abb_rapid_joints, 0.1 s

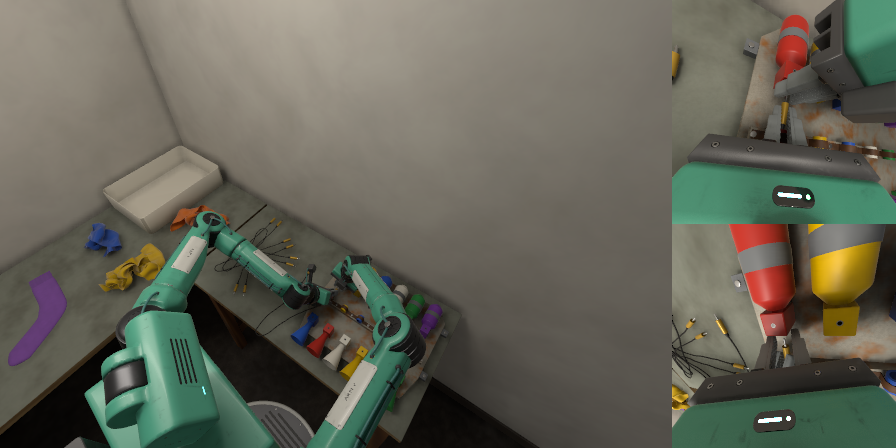R joints 96 -5 -127 63 -50 47 42, 645 137 33, -4 31 -95, 13 -94 -31, 22. L joints 78 42 -108 117 18 -64 -63, 607 137 34, 72 -12 -68, 14 -94 32, 10. Torso joints 628. Base. Camera 154 -285 1145, 48 44 -76, 69 -73 1
T_ROB_R: MoveAbsJ [96.4,-4.7,-126.6,63.3,-50.0,47.2,42.3], vmax, fine, tool0;
T_ROB_R: g_MoveTo 21.9;
T_ROB_L: MoveAbsJ [77.6,41.5,-107.8,116.7,18.2,-63.6,-63.2], vmax, fine, tool0;
T_ROB_L: g_MoveTo 9.5;
Set_torso [628.3];
Set_base [0.0,0.0,0.0];

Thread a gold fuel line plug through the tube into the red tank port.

T_ROB_R: MoveAbsJ [97.0,-4.3,-126.0,63.5,-49.6,48.6,41.6], vmax, fine, tool0;
T_ROB_L: g_MoveTo 0.0;
